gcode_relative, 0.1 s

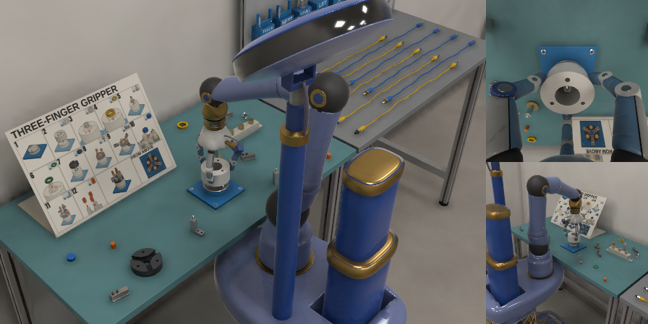R 324 -6 80, 1 0 -100, 51 86 0, 73, tips 0 -43 146, 38 22 146, -39 23 146. Base. Camera -679 967 1170, 54 -58 -61, -73 -68 1

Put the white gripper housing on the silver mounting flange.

G91 G1 X0.0 Y0.1 Z-1.9 A0.1 B-0.1 C0.0 S57.6
